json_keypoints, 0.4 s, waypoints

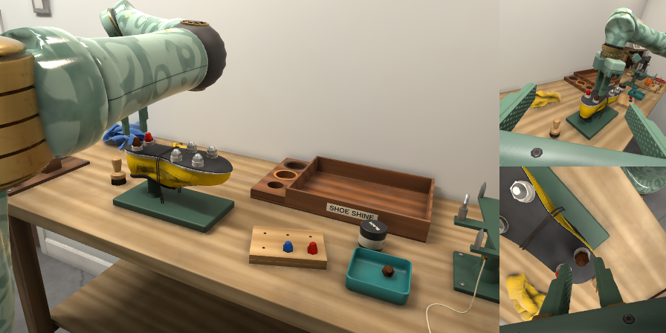R 505 95 945, 1 0 -100, -93 36 -1, 27. L 348 337 1055, 75 -65 -7, -65 -76 -1, 110. Base. Camera -1 -551 1189, 76 52 -38, 57 -82 3
{"right": {"points": [503.5, 94.8, 1064.8, 527.2, 86.4, 945.1, 483.1, 103.3, 944.5]}, "left": {"points": [257.8, 414.9, 1063.3, 305.8, 287.5, 1054.2, 390.9, 385.7, 1055.5]}, "base": [0.0, 0.0, 0.000]}

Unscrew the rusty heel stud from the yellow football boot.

{"right": {"points": [504.2, 94.2, 1035.5, 528.4, 86.1, 915.9, 484.3, 102.8, 915.2]}, "left": {"points": [257.9, 414.8, 1063.2, 305.9, 287.3, 1054.1, 391.0, 385.6, 1055.5]}, "base": [0.0, 0.1, 0.000]}
